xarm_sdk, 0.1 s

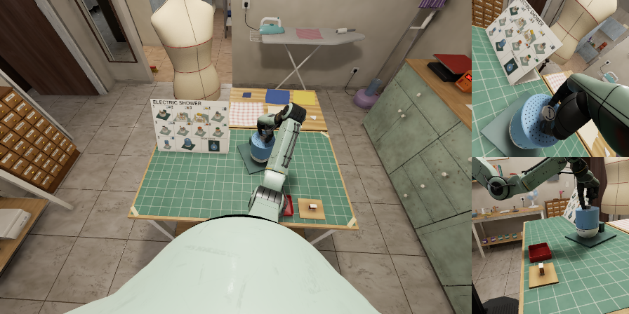R 733 -108 1053, 0 -1 -100, 86 51 -1, 20, tips 20 29 148, 20 83 149, 8 53 76, -14 51 68. Camera 102 4 1750, 58 3 -81, 5 -100 0
arm.set_servo_cartesian([733.1, -107.8, 1052.6, -179.7, 0.4, 120.9])
arm.set_gripper_position(151)
arm.move_thumb(20.1, 28.6, 148.4)
arm.move_index(19.9, 82.7, 149.4)
arm.move_middle(8.2, 53.5, 76.4)
arm.move_ring(-13.7, 50.9, 68.2)

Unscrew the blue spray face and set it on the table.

arm.set_servo_cartesian([733.1, -108.8, 1052.5, -179.6, -0.3, 139.9])
arm.set_gripper_position(36)
arm.move_thumb(21.3, 55.0, 141.1)
arm.move_index(24.0, 57.3, 141.9)
arm.move_middle(8.2, 53.5, 76.3)
arm.move_ring(-13.7, 50.5, 68.4)
